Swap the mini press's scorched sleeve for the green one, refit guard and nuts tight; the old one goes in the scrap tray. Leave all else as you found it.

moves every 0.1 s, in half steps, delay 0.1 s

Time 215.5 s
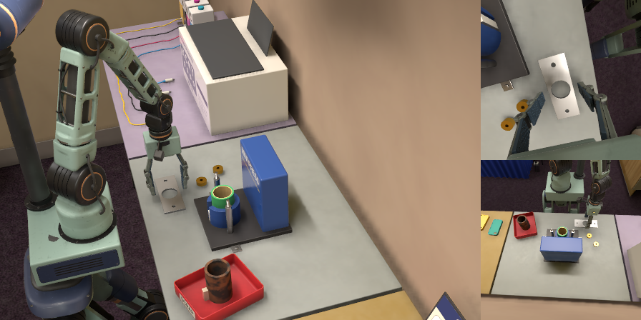C537 R431812636500600500404500473081e404668598

R500516500
hold
hold
R500500500500500500460
R500500500500500500460
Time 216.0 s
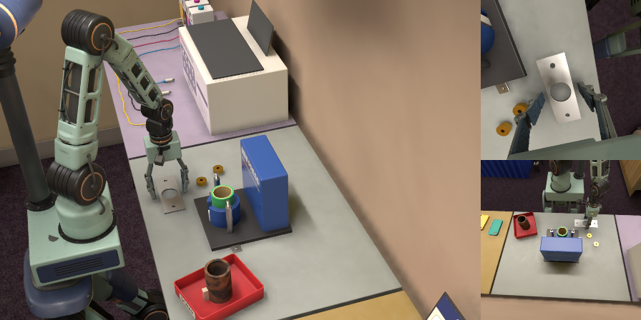C537 R431814636500600500404500473081e405668599

R500500500500500500460
R500500500500500500460
R500500500500500500460
R500500500500500500490
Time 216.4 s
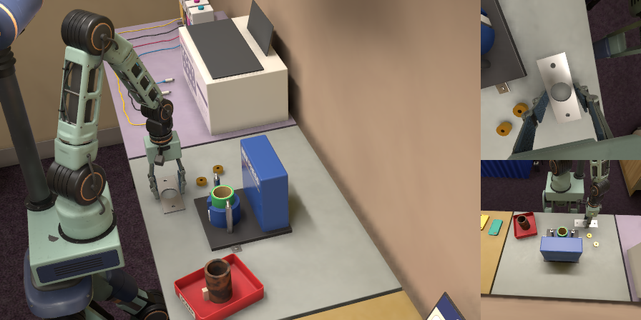C537 R431814636500600500404500473062e405668599

R500496500500500500490
R500478500500500500490
R500456502
R502428502
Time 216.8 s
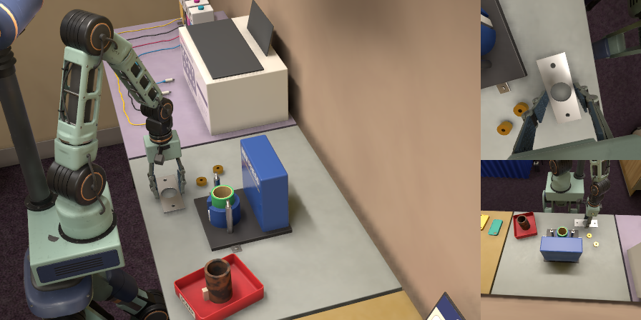C537 R431811636500600500404500473062e402667595

R502408500
R502398498
R505400495
R524410483
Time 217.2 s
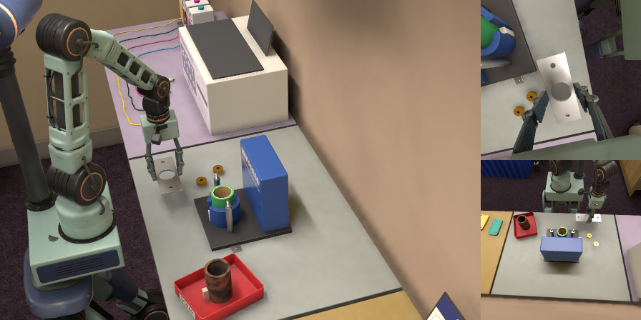C537 R431788636500600501404500473062e391663580

R544426467
R565456452
R578484443
R583498438
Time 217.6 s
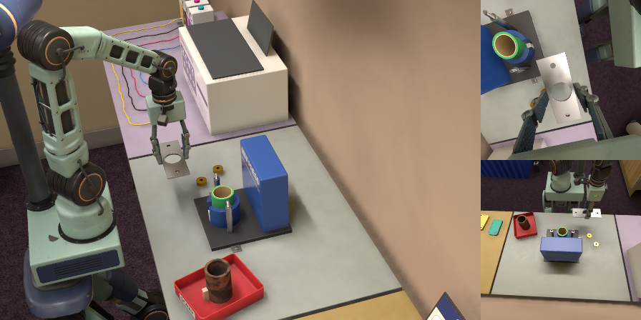C537 R444777626499600501404500473062e389663575

R583500438
R583500438
R583500438
R578502441
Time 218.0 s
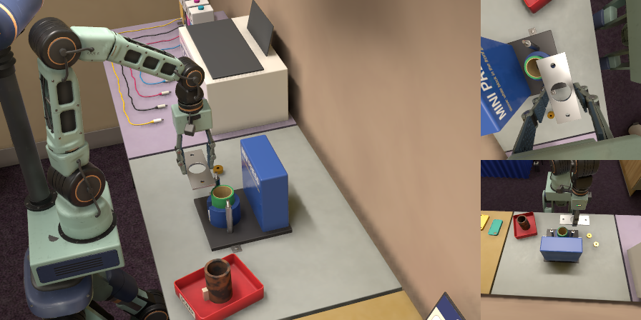C537 R460777614499600501404499473062e395663578

R568504448
R543516469
R517526488
R502518500
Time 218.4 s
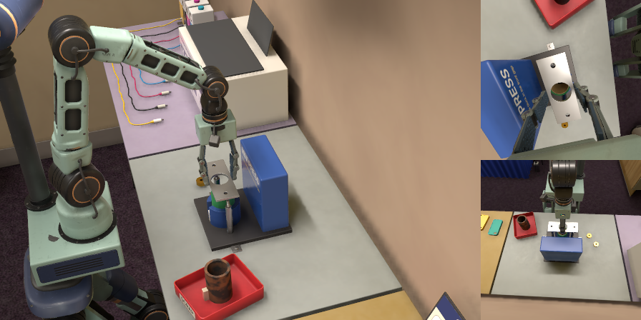C537 R472780605500600500404500473062e402664581

hold
hold
hold
R500508500
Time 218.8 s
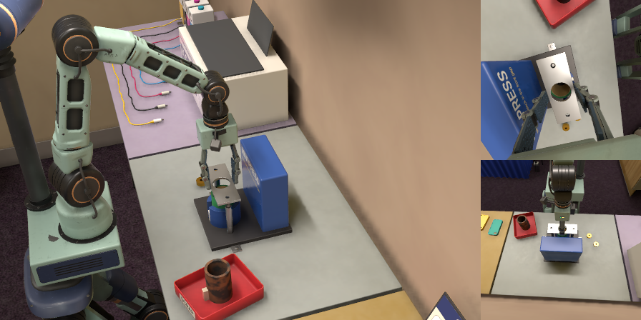C537 R472781605500600500404500473062e402664581

R500514500
hold
hold
hold
